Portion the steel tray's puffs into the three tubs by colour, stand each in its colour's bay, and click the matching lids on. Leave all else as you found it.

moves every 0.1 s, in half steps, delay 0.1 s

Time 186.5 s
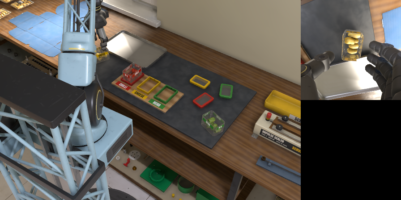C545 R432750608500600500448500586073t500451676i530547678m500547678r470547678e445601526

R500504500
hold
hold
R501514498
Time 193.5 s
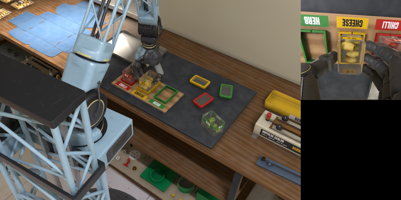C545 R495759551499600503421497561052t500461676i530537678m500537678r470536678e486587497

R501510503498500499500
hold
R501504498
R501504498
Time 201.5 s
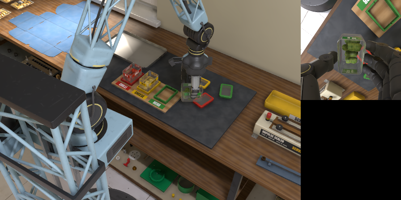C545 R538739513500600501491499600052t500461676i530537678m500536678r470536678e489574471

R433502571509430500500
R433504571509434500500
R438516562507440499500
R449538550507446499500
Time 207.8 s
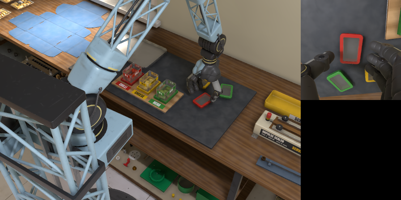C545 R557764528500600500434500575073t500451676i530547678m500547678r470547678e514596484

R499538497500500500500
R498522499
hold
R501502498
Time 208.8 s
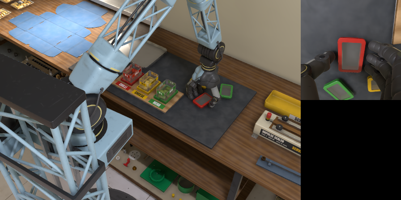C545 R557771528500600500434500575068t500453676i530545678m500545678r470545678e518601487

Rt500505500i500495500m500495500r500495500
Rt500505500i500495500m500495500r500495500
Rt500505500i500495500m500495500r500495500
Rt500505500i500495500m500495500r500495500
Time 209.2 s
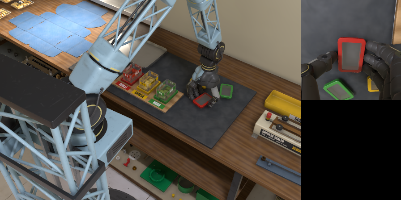C545 R557771528500600500434500575058t500458676i530539678m500539678r470539678e518601487

Rt500500501i500495500m500495500r500495500
Rt500502500i500499500m500499500r500499500
Rt500506499i500499500m500499500r500498500
Rt500510498i500498499m500498499r500498499
R500498500r500497499
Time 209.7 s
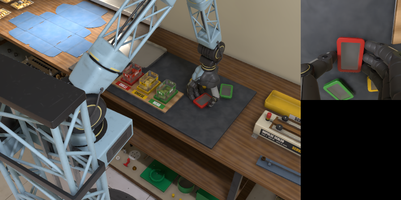C545 R557771528500600500434500575055t500458676i530537678m500537678r470537679e518601487

R500490500t500509498i500496499m500495499r500495499
R500480500i500495499
R500460500
R499442502
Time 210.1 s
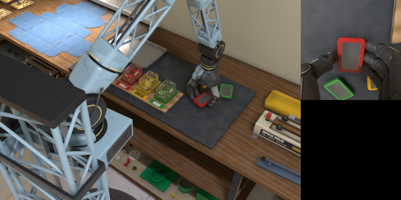C545 R557770528500600500434500575054t500460676i530538678m500538678r470537678e517600487

R496420503500498500500
R489408508500496500500
R460416520499494502500e440448481
R428438534499494502500
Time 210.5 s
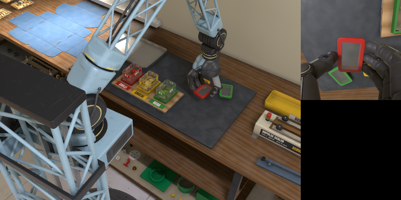C545 R556754529500600501433500574054t500460676i530537678m500537678r470537678e510590480

R405468547499494502500
R398488552500494500500
R395500553500492500500
R392502554499492502500
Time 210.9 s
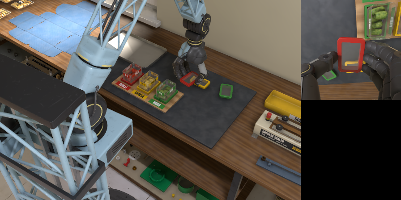C545 R538745537500600501430500571054t500460676i530537678m500537678r470537678e497583482

R393500552499492502500
R393500552500492500500
R393498552500492500500
R393500552501492503500
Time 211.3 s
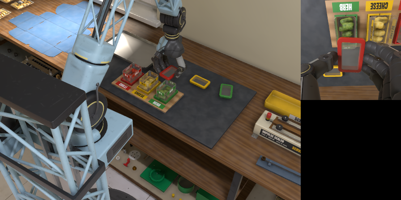C545 R519746546500600500426500568054t500460676i530537678m500537678r470537678e487582489

R395500553501494503500
R396500551500494500500
R398500550500494500500
R406504545502494501500
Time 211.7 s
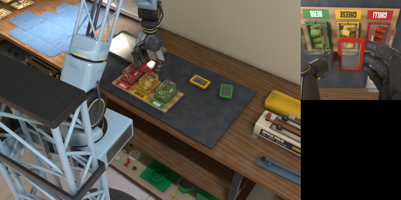C545 R496745557500600500423499564054t500460676i530537678m500537678r470537678e476581495

R427512536
R445518527
R466520516
R486518506
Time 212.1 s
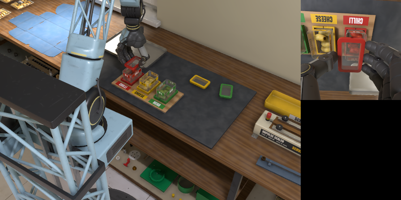C545 R477748566500600501421500561054t500460676i530537678m500537678r470537678e469583501

R497510501
hold
hold
hold
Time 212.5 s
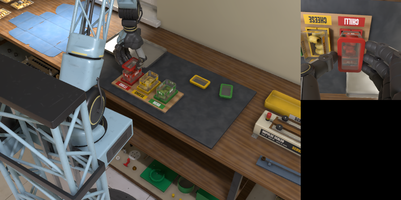C545 R475750567499600501421499561054t500460676i530537678m500537678r470537678e469585503

R501512498
R502524496503498499500
R502526496
R499518497
R500512500
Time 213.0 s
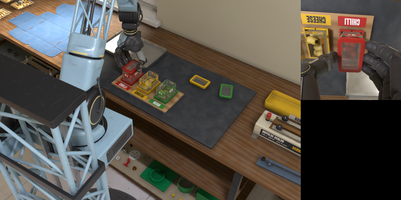C545 R475754567500600502420499561054t500460676i530537678m500537678r470537678e469586505

R500510500
hold
hold
Rt500506499i500497500m500496500r500496499
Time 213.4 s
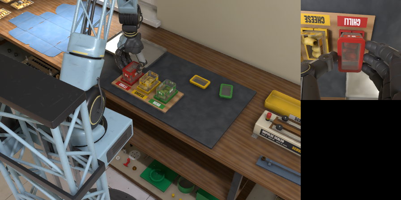C545 R475756567500600502421499561054t500460676i530537678m500537678r470537678e470588507

Rt500502500i500499500m500499500r500499500
Rt500499500i500501500m500501500r500501500
hold
Rt500499500i500501500m500501500r500501500
Rt500499500i500501500m500501500r500501500
Rt500497500i500503500m500503500r500503500
Rt500496500i500503500m500503500r500503500
Rt500497500m500503500r500503500
hold
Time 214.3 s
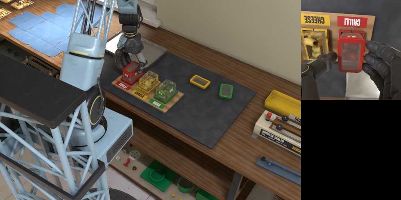C545 R475756567500600502421499561061t500456676i530541678m500541678r470541678e470588507

R500498500i500501500
R500486500
R500474500t500502500i500499500m500498500r500498500e490486485
R502472501498500499500t500505500i500495500m500495500r500495500
R501478503496500500500
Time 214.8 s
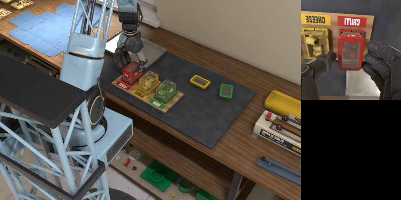C545 R475753567500600502421499561063t500456676i530542678m500542678r470542678e469586505

Rt500505500i500495500m500495500r500495500
R500496500t500502500i500499500m500499500r500498500
Rt500505499i500498499m500497499r500497499
Rt500502500i500498500m500497500r500497500
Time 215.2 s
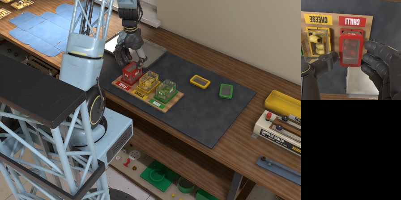C545 R475750567500600500421500561053t500460676i530537678m500537678r470537678e468585504

Rt500505500i500494500m500494500r500494500
Rt500507500i500491500m500491500r500492500
Rt500510500i500489500m500490500r500495500
Rt500504500i500496500m500495500r500495500
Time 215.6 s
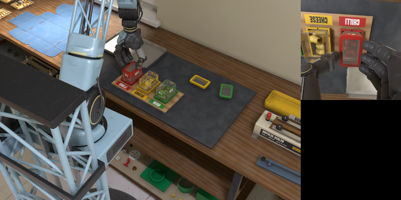C545 R475750567500600500421500561040t500466676i530530678m500530678r470530678e468585504

Rt500504500i500496500m500496500r500495500
Rt500499500i500501500m500500501r500499500
Rt500503500i500499500m500498500r500499500
Rt500501500m500499500r500499500
Ri500501501r500499500
Rt500502499i500499500m500498499r500498499
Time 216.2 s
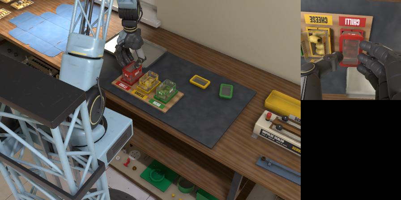C545 R475750567500600500421500561030t500471675i530526678m500525678r470526678e468585504

Rt500500501m500499500r500499500
Rt500500501i500499500
Rt500502500i500499500m500499500r500499500
Rt500501500m500501500
Rt500502500m500499500
Rt500504499i500498500m500498500r500498500
Rt500501500i500499500m500499500r500500501
Rm500501500
R500502500r500501500
R500512500
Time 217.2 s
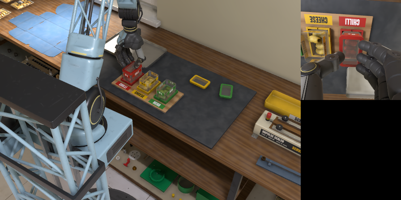C545 R475750567500600500421500561026t500474676i530524678m500523678r470524679e468585504

R500522500
R500526500
R502528501
R502528501
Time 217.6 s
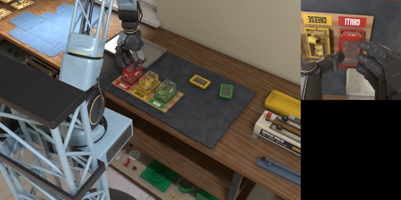C545 R475752567500600500420500561027t500474675i530524677m500524678r470524678e468586506

R503526499t500501500
R503514499t500504499i500499500m500499500r500499500
R501500498t500507499i500497500m500497500r500497500
R501492498
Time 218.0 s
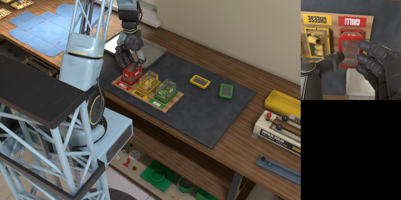C545 R475752567500600500420500561027t500474675i530524677m500524677r470524677e468586506

R501486498t500505499
R500488500t500496502i500502501m500502501r500502501
Ri500503501m500503501
hold
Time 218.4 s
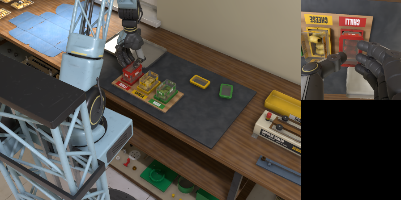C545 R475751567500600500421500561021t500478675i530522678m500522678r470522678e468585504

R500498500
hold
Rt500499500
R507494499t500497500i500503500m500503500r500503500
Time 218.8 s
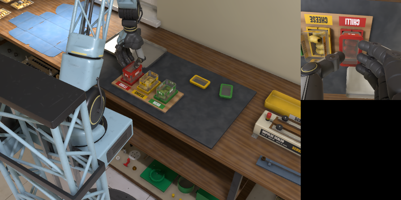C545 R475750567500600500421500561026t500475676i530524678m500523678r470523678e468585504

R521484495t500493500i500506500m500506500r500506500
R541478490500498500500t500490500i500509500m500509500r500509500
R565484485500496500500t500489500i500511500m500511500r500511500
R587492481500492500500t500488500i500512500m500512500r500512500
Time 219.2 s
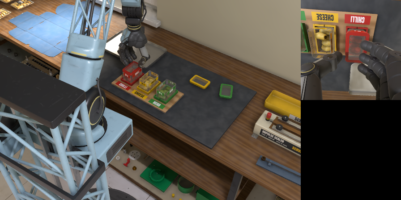C545 R481747566500600500420500560039t500468676i530530678m500530678r470530678e470584501

R605498477500490500500t500488500i500512500m500512500r500512500
R616500473500490500500t500487500i500512500m500512500r500512500
R619502473500490500500
R618500474500490500500
